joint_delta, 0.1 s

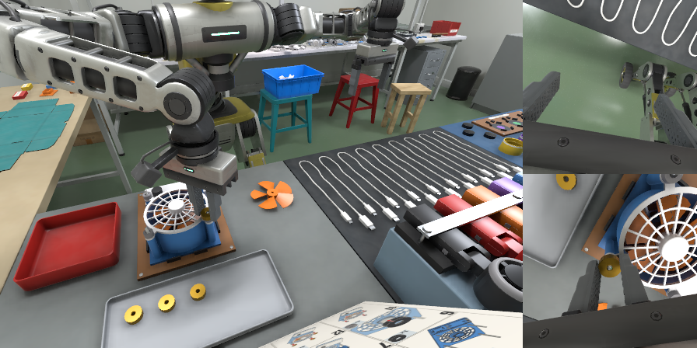R joints 104 42 -112 99 -82 77 -73, 458 -192 896, 0 0 -100, -79 -61 0, 23. L joints 124 100 -107 132 -83 106 -146, 266 381 972, 0 0 -100, 0 -100 0, 110. Torso joints 368. Base. Camera 789 -259 1223, -70 38 -60, 47 88 0

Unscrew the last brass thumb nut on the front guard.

R491504514505491509212477 L501500501500501501500500 B500500500
